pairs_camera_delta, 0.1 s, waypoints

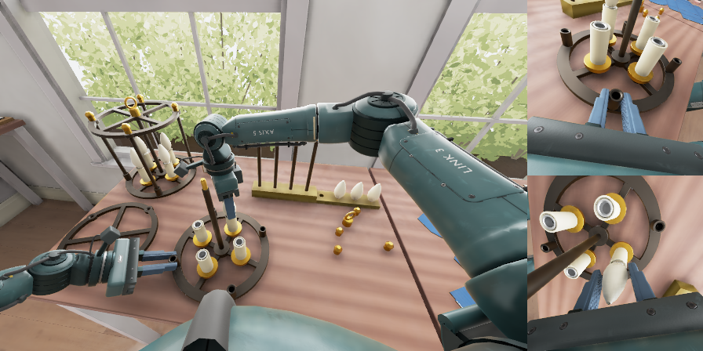R -91 86 510, 6 83 55, -38 -49 78, 40. L -233 215 488, 80 16 58, 38 61 -70, 20. Base. Camera 515, 0 -75 -66

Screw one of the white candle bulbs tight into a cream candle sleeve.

R: position x=+0 y=+1 z=+0 rotation rx=+0.0 ry=+1.5 rz=+1.3 grip=-12 | L: position x=+0 y=-1 z=+0 rotation rx=+0.1 ry=-0.2 rz=-0.1 grip=-5 | base forward=+0 left=+0 turn_left=+0.0
